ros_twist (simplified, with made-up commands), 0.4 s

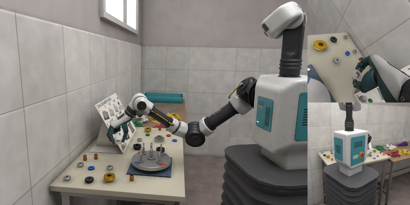R 574 -402 962, 1 -10 -99, 99 11 0, 30, tips 14 25 124, 24 70 125, 6 69 125, -10 43 56, -22 41 51. Base. Camera 570 702 1379, -15 -97 -20, -99 15 2

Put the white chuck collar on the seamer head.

twist: {linear: {x: -0.180, y: 0.121, z: 0.083}, angular: {x: -0.01, y: 0.00, z: -0.44}}
gripper: {position: 0.014}
thumb: {thumb_x: 0.000, thumb_y: 0.003, thumb_z: 0.000}
index: {index_x: 0.000, index_y: 0.000, index_z: 0.000}
middle: {middle_x: 0.000, middle_y: 0.000, middle_z: 0.000}
ring: {ring_x: 0.000, ring_y: 0.000, ring_z: 0.000}
little: {little_x: 0.000, little_y: 0.000, little_z: 0.000}
cmd_vel: {linear: {x: 0.000, y: 0.000}, angular: {z: 0.000}}
